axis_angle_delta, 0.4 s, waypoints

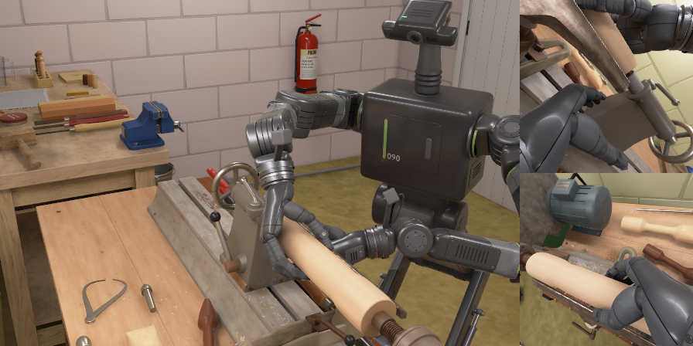R 681 100 1070, -18 79 -58, 81 -22 -54, 47, tips 15 20 124, 21 84 125, 4 79 125, -13 76 122, -28 78 109. L 560 -21 1009, 5 -100 -6, -97 -6 22, 96, tips 15 12 123, 21 -106 124, 4 -106 125, -13 -107 122, -28 -104 102. Camera 1369 523 1548, -73 -57 -38, -62 79 0

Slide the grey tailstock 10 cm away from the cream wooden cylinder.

right position: 0.1 0.0 0.1; rotation: 0.69 -0.57 0.44 0.2; gripper: 3.2; thumb: 0.4 4.0 -1.6; index: 0.0 -2.8 -0.5; middle: 0.1 -1.9 -0.5; ring: 0.0 -0.7 -0.1; little: 0.0 -0.3 0.0
left position: -0.1 -0.4 0.0
